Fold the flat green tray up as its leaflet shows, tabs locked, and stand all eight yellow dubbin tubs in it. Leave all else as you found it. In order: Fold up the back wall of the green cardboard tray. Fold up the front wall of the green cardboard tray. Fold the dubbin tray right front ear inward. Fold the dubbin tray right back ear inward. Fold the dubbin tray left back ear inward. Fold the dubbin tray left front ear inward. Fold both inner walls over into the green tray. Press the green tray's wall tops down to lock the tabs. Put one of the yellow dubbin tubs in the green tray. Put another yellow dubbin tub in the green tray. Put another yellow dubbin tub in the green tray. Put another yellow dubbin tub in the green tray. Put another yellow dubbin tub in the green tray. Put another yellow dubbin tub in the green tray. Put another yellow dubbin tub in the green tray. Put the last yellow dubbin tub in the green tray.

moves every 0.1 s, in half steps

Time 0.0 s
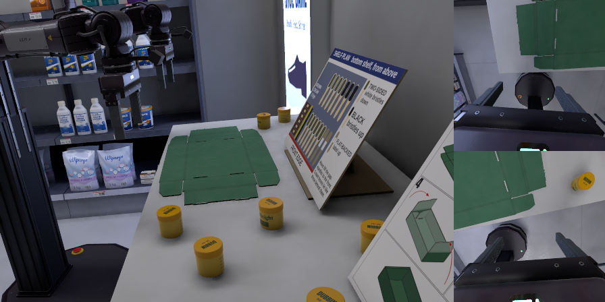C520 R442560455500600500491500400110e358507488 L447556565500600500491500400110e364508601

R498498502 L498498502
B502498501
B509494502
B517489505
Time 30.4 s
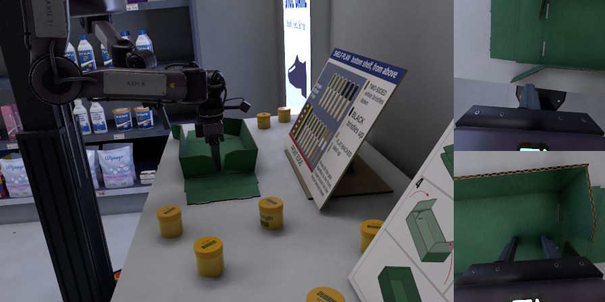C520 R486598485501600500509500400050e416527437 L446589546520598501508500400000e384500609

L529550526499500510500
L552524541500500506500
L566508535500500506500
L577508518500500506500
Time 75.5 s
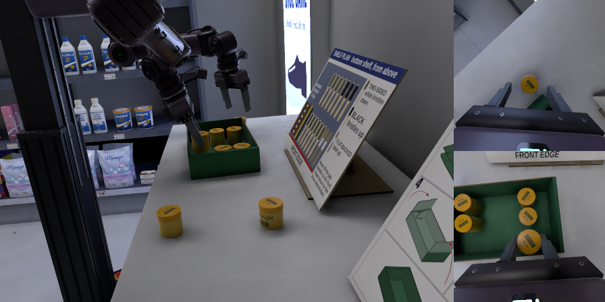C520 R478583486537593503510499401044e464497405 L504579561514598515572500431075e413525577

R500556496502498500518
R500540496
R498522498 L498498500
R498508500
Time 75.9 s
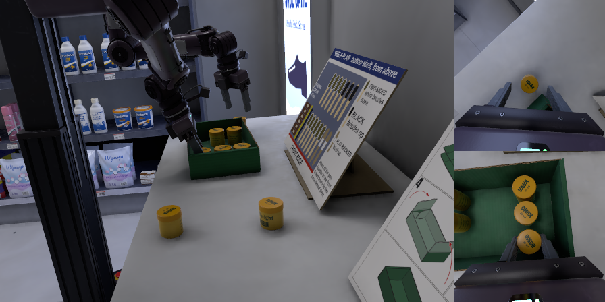C520 R479592486537593504511500401044e468496408 L504579561514598515572500431075e413525577

hold
R498500498
hold
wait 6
R498500498
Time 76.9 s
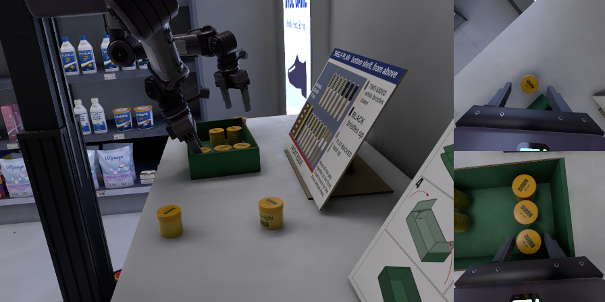C520 R478592486537593504511500401062e468496408 L504579561514598515572500431075e413525577

hold
hold
hold
R498472500e495496490
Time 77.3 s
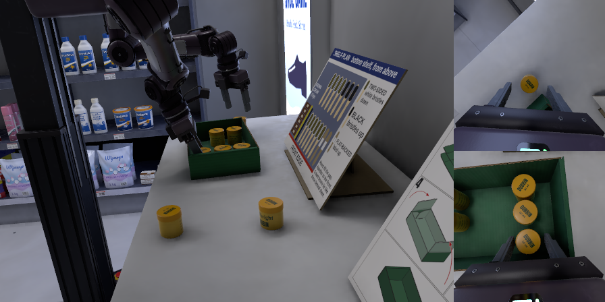C520 R478592486537593504511500401062e468496408 L504579561514598515572500431075e413525577

R498442496500500500512e485494477 L500498502
R495426478
R490428456
R486456423 L498498500
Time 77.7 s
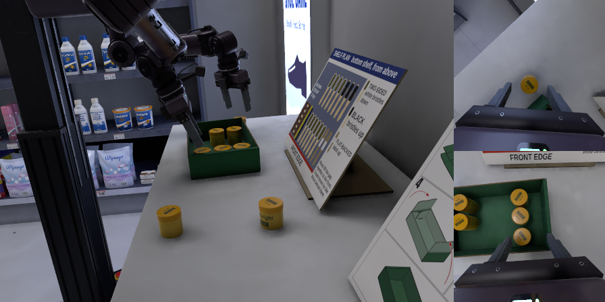C520 R477577479537593505511500401074e462492399 L504579561514598515572500431075e414526576

R483488397
R482502385 L500500502
R480504385e418422428
R480504387e390438436 L498498502
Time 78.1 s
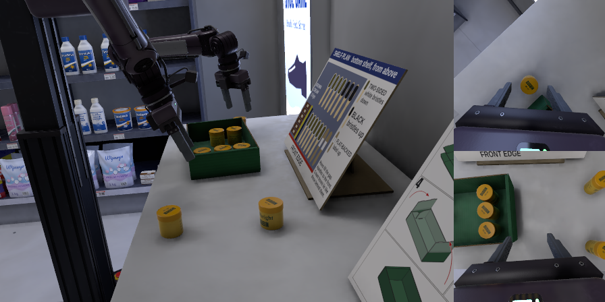C520 R473577454537593504511500401074e451473382 L505579561514598515572500431075e414525576

R478504385e391440452 L498498502
R480504385 L498498504
R482504387
R482504387500502500500 L500500504
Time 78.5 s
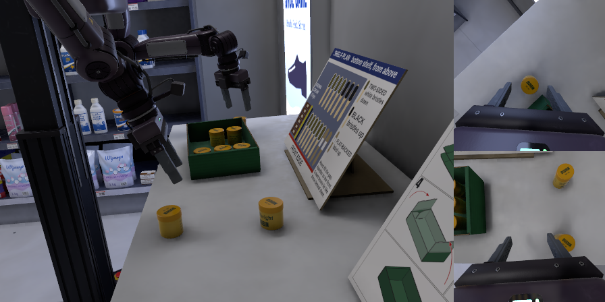C520 R470578431537593504511500401074e429459374 L505579562514598515572500431075e414526576

R482504389 L500500504
R483504407
R484502431
R490500462
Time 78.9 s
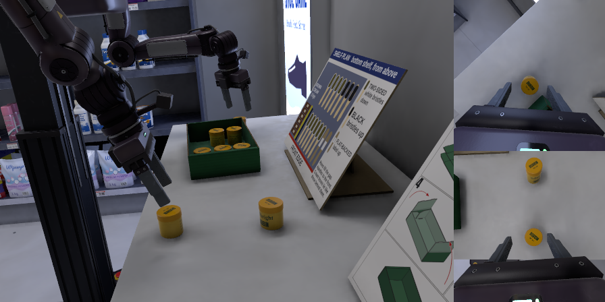C520 R466579409537593504510500401074e418450373 L505579562514598515572500431075e414526576

hold
hold
R500498502
hold
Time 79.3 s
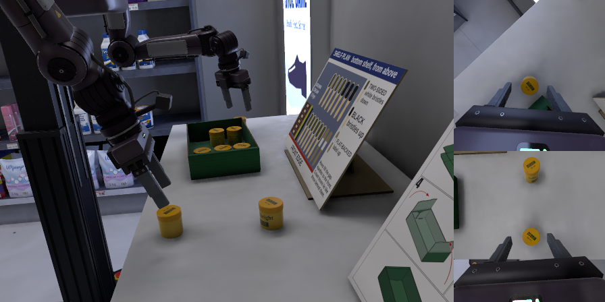C520 R467579409537593504510500401074e418449373 L505579562514598515572500431075e414526576

R498504500 L498504502
R498532500 L500532498
R498560502500500498460 L500560494500500498460
R500564502500500500460 L498564496500500498460
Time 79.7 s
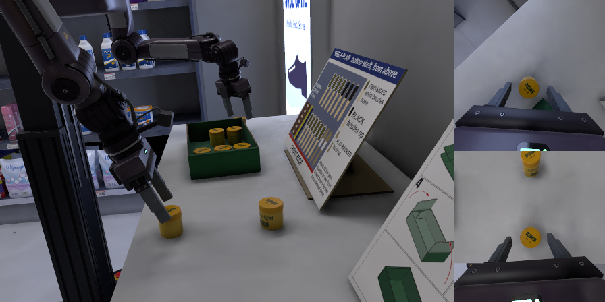C520 R467588408538593504510500401074e424455373 L505588561515598516572500431075e416524582

R500548502500500500460 L498550498498500500460
R496524502 L498526498
R496506502 L496508498500500500460
R496498500498500500460 L496498502500500498460
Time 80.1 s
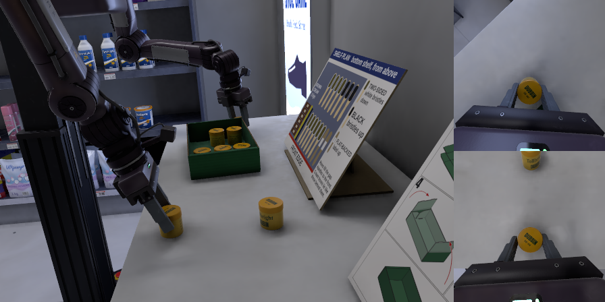C520 R467593409537593504510500401050e429460374 L505593560514598515572500431044e418523586

R498498500498500500460 L498498502500500500460
R500498502500500500490 L498500502500500500490
R500498502500500500490 L500500502500500500490
R500498500500500500490 L498498502500500500490
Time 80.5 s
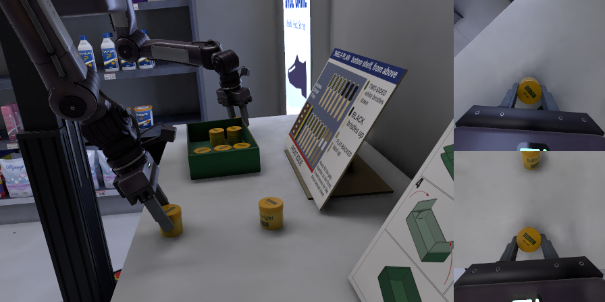C520 R467593408537593504510500401044e429460374 L505593560514598515572500431044e418523586

hold
R498498502
hold
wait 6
R498476502 L498474500
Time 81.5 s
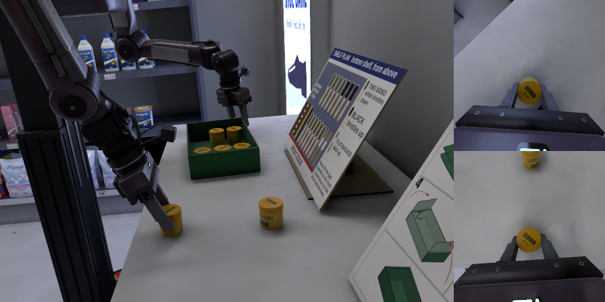C520 R467593408537593504510500401044e429460374 L505593560514598515572500431044e418523586

R498452502 L498444500
R496432502 L496420498500502500500
R500422506 L490410493500506500500
R511426519 L468426472500518500500
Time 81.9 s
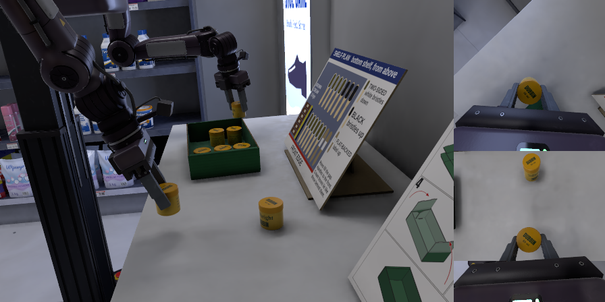C520 R467582409537593504510500401044e419450373 L505580560515598515571500430044e413526575

R522438537 L447452449502532500500e464502462
R537460556 L436478433502542500500e462496492
R546484570 L432494428500544502500e463490514
R550496577 L430500424498546502500e469488528
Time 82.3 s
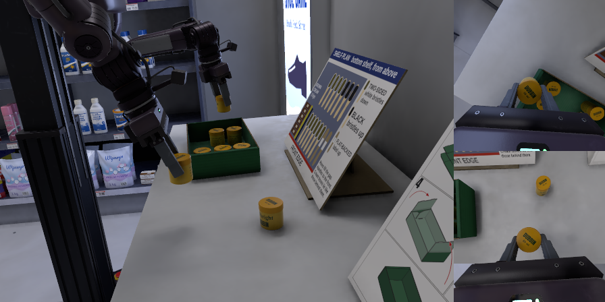C520 R474571420537593504510500401044e419450373 L491571545519598511548500412044e404525573

R550498577 L430502422498546500500e484490537
R548498578 L428506422500546500500
R548498578 L432514428498542500500
R548498576 L453542450498528500500
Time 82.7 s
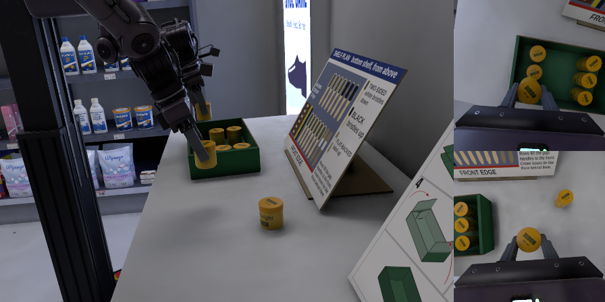C520 R485571437537593504510500401044e435461375 L477572528522598504516500401044e405522584

R550498575 L477570477498514502500
R550498577500502500500 L492578498
R548498574 L496572504498500502518
R537496562 L498556506
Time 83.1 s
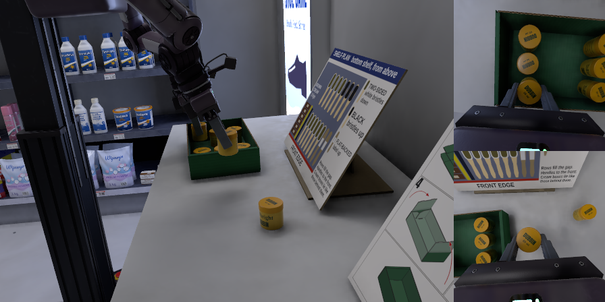C520 R497571453537593504509500400044e453471383 L474588525520598502510500400044e423516599

R527496549 L498536504
R513498527 L496516502500500498500
hold
hold
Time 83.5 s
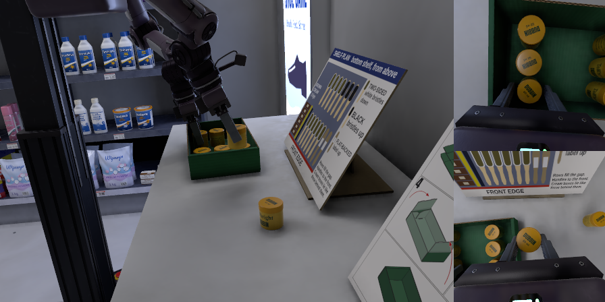C520 R501571460537593504509500400044e460475387 L474593526521598502510500400062e428515601

hold
hold
hold
hold
hold
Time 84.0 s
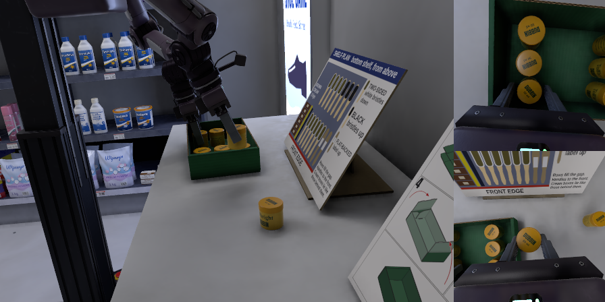C520 R501571460537593504509500400044e459475387 L474593526521598502510500400062e428515601

R496498530e527510521 L498474498
R491498563 L498448500500500500512e463516480
R491498587 L501430510
R489498603 L505422524
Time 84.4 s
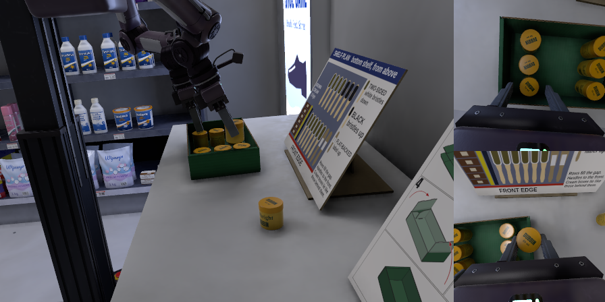C520 R500571474537593504509500400044e468480396 L474580527521598502510500400074e419518597

R488498611 L511442557500500500500
R488498613e552554611 L517470589
R488500613e544546618 L521486603
R490506609e530542615 L524490605e440502457
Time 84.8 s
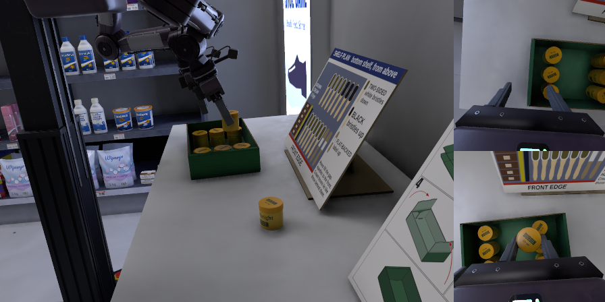C520 R497572499537593504509500400044e479492419 L479574546521598501509499400074e401520589

R492534579e506534576 L525488603e442508421
R492562540e486532531 L521488601e466516392
R495574510 L516488583e496518386
R498574496502500498518 L511492561e515516397
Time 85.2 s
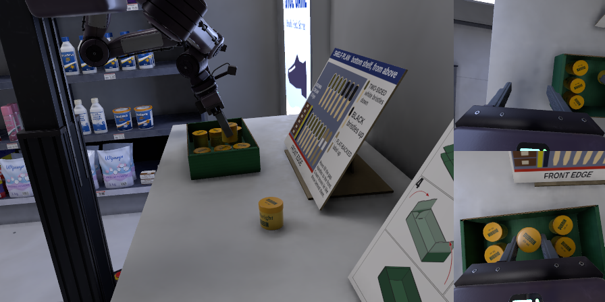C520 R496585508537593503509499400044e478499430 L483572567521598501509499400074e393523567

R502558494 L508494536e517510439
R500538498 Le509504481
R500516498
R498504498
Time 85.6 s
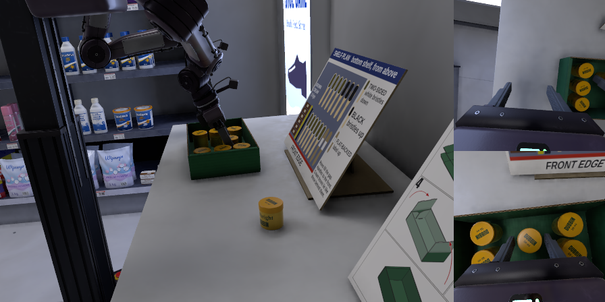C520 R497592508538593503509500400062e478499432 L484571570521598502510500400074e395524559

hold
hold
hold
hold
hold
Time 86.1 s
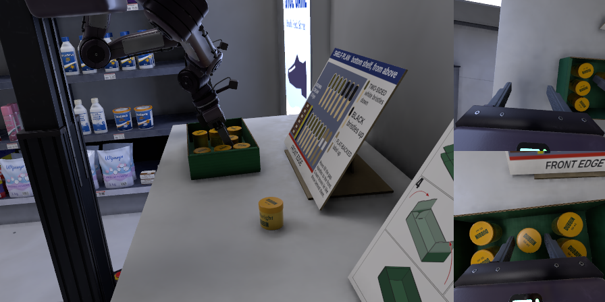C520 R497592507538593503509500400062e478499431 L484571570521598502510500400074e395524559

hold
R498500498
hold
L498500496
hold
R498498498
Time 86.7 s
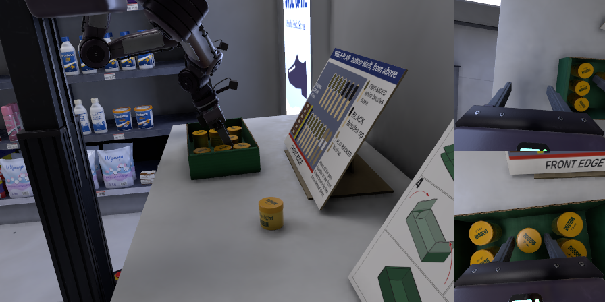C520 R497593507538593503509500400062e478499431 L484571569521598502510500400074e394523560

L498498500
R498486498
R498462498
R500440492500500500512
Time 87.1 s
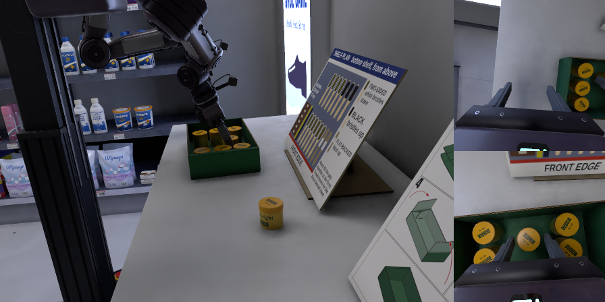C520 R496589507538593504509500400062e478499430 L484571569521598502510500400074e395524559

R503424476
R509434447e495480450
R514468415e494460422
R518494393e481450403
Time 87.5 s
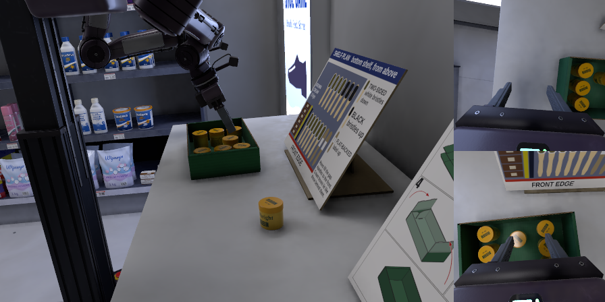C520 R498576496538593504509500400073e476495418 L484571570521598502510500400074e395524559

R518502385e471444399
R518502387e463440406
R516502389
R516502391
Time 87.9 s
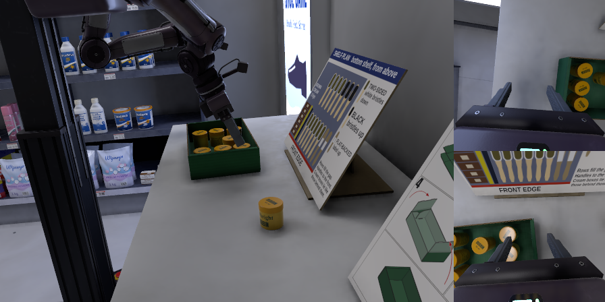C520 R502577474538593504509500400074e468482397 L484571569521598502510500400074e395524559

R516502391
R518502389
R520504389e448454455
R518504391
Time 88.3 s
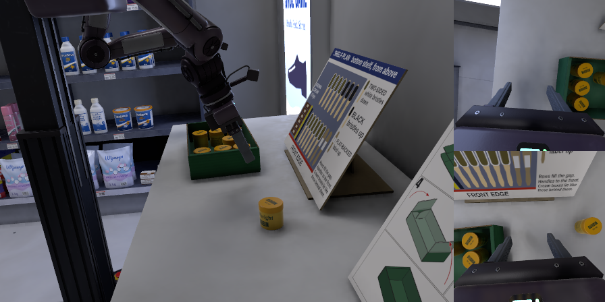C520 R507578446538593504509500400074e455472384 L484571569521598502510500400074e395524559

R516502391
R516502389
R518502391
R517502399
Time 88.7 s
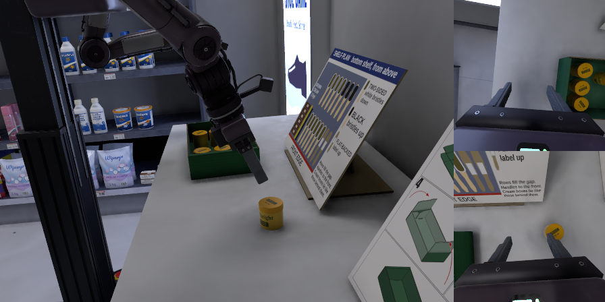C520 R512579422538593504509500400074e444465378 L484571569521598502510500400074e395523560

R514500417
R507500444
R501498476
hold
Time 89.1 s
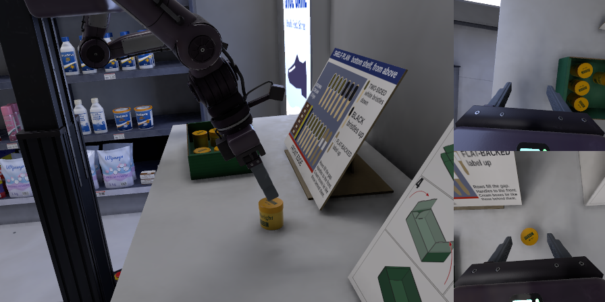C520 R514579408538593504509500400074e440463376 L484571569521598502510500400074e395523560

R498498504
hold
hold
hold
R498498504
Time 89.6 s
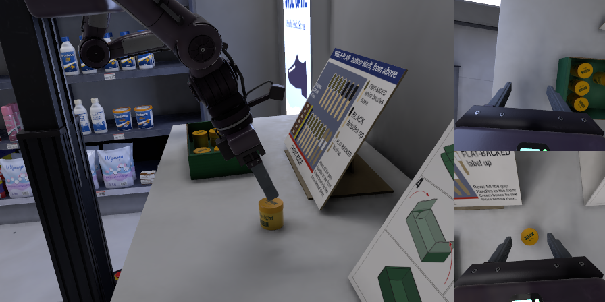C520 R514579409538593504509500400074e441463376 L484571569521598502510500400074e395523560

hold
hold
hold
R498532502
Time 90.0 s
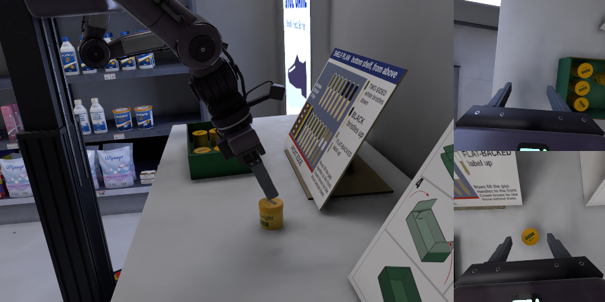C520 R514580409538592504509500400074e441463376 L484571569521598502510500400074e395523560

R498564502500500500460
R500564502500500500460e537532518
R500546502500500500460
R498524502498500500460
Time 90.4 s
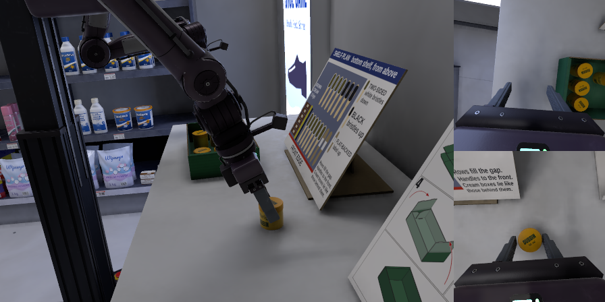C520 R515593409537593504509500400047e447469380 L484571569521598502510500400074e395523560

R494506502498500500460
R496498502500500500490
R498498500500500500490
R500498500500500500490
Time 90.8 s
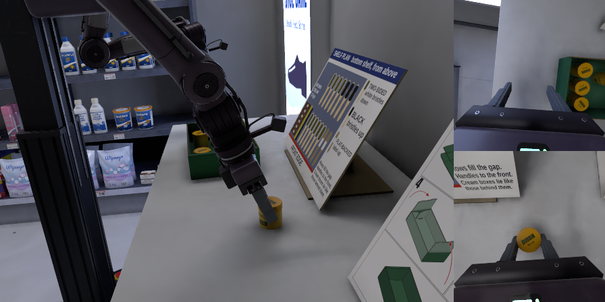C520 R514593409537593503509500400044e448470380 L484571569521598502510500400074e394523560

hold
hold
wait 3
R498472502
R498442502
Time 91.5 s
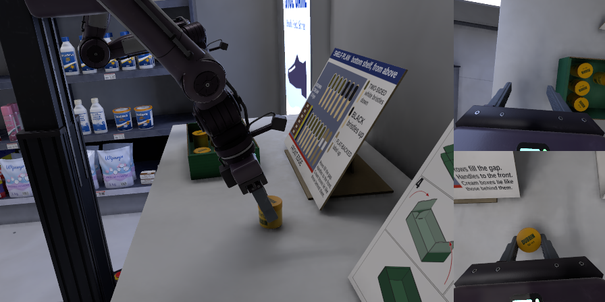C520 R514591409537593504509500400044e447469379 L484571569521598502510500400074e395523560

R496416506
R493408516
R482426547
R472454582
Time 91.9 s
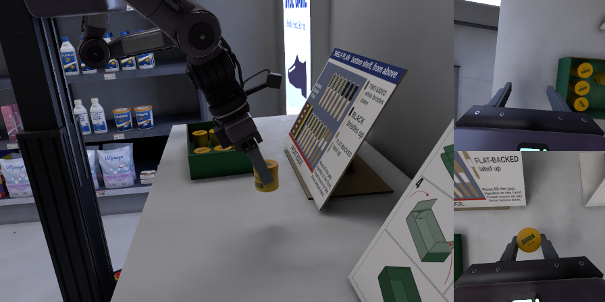C520 R512574414537593504509500400044e439461376 L484571569521598502510500400074e394523560

R467478602 L500500502
R466494608
R464500610e549524517
R462498610
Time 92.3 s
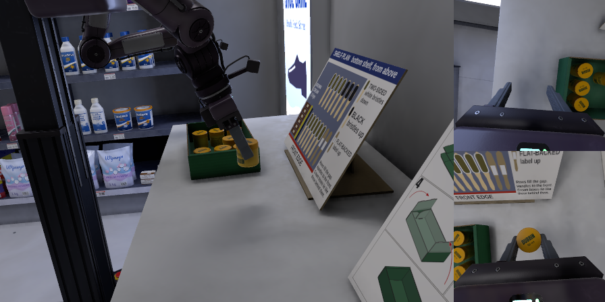C520 R505571437537593503509500400044e446465378 L484571569521598502510500400074e395524559

R464496608
R462500608500498500500
R464498610
R462498610e572554564
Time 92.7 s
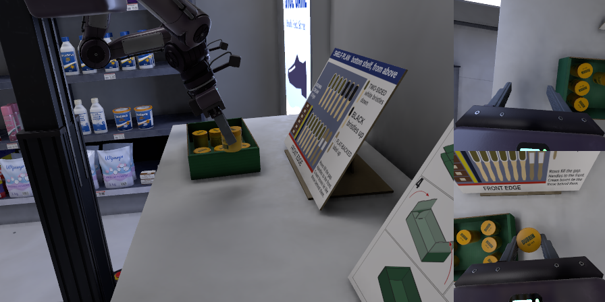C520 R497571460537593504510500400044e459475387 L484571569521598502510500400074e395524559

R462498610e572560580
R464500608e563570593
R464500606e550576606
R462500606e536578616
